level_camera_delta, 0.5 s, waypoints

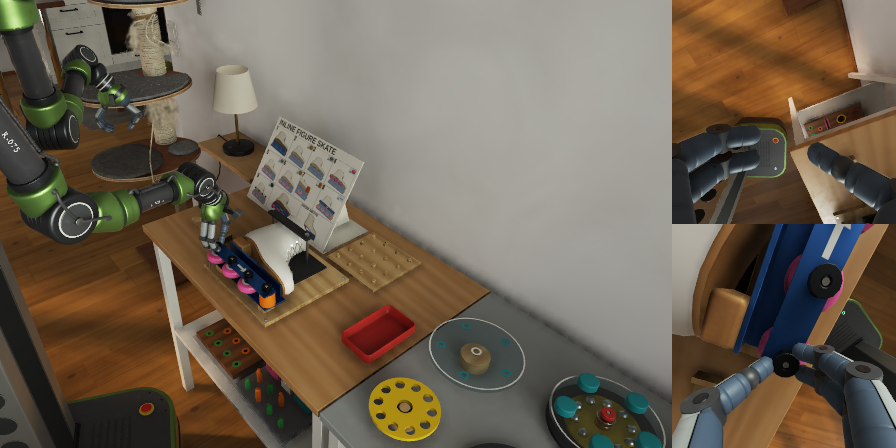R -301 855 1157, -2 100 -5, -36 -5 -93, 17, tips 0 -18 145, 12 16 146, -12 17 147. L -670 711 1554, 0 100 0, 98 0 22, 38, tips 0 28 129, 12 -27 131, -12 -27 130. Base. Camera 960, 2 56 83, 100 -3 0

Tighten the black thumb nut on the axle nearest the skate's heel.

R499498500499424500509t500496500i500505499m500505499 L500500500500501500500t500499500i500500500m500500500 B500500500
